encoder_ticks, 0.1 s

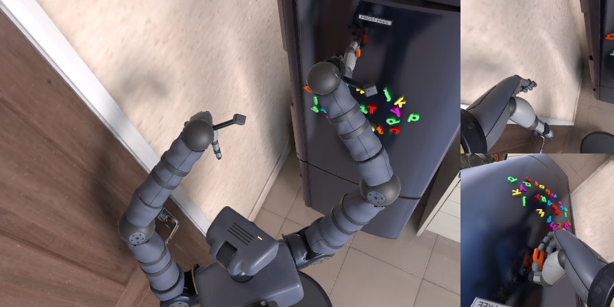R joints 1 145 41 65 98 -100 -134, 411 -486 1543, 70 -72 -1, 4 6 -100, 14, tips 17 26 106, 17 68 108, 6 43 71, -10 41 63, -21 40 57. L joints 159 0 -92 55 118 -106 58, 370 -50 1439, 0 0 -100, -100 0 0, 96, tips 15 12 123, 21 -106 124, 4 -106 125, -13 -107 122, -28 -104 102. Torso joints 645. Camera -251 -124 2397, 50 4 -87, -28 -94 -20
2059,3694,2520,2793,3162,911,521,14,17,26,106,17,68,108,6,43,71,-10,41,63,-21,40,57,3860,2051,999,2673,3393,837,2711,96,15,12,123,21,-106,124,4,-106,125,-13,-107,122,-28,-104,102,645

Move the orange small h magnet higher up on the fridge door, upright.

2067,3697,2523,2802,3167,902,528,13,17,27,106,17,66,107,6,43,72,-10,41,63,-21,40,58,3860,2051,999,2672,3393,838,2711,96,15,12,123,21,-106,124,4,-106,125,-13,-107,122,-28,-104,102,645
